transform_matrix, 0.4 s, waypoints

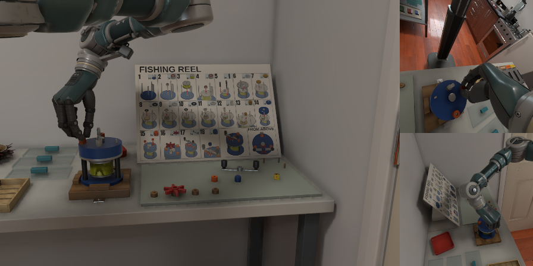R 489 -178 139, -2 -10 -99, -75 66 -5, 5, tips 14 36 124, 22 58 125, 5 53 123, -10 40 66, -22 39 60. Base. Camera -369 -320 361, 96 -14 -26, -14 -99 1
matrix: -0.657 -0.754 -0.023 0.489 -0.749 0.655 -0.099 -0.178 0.090 -0.048 -0.995 0.139; gripper: 0.005; thumb: 0.014 0.036 0.124; index: 0.022 0.058 0.125; middle: 0.005 0.053 0.123; ring: -0.010 0.040 0.066; little: -0.022 0.039 0.060
base: 0.000 0.000 0.000

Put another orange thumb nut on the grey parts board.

matrix: 0.279 -0.960 -0.028 0.488 -0.956 -0.275 -0.106 -0.180 0.094 0.056 -0.994 0.133; gripper: 0.004; thumb: 0.015 0.040 0.124; index: 0.020 0.054 0.125; middle: 0.002 0.062 0.128; little: -0.021 0.039 0.060
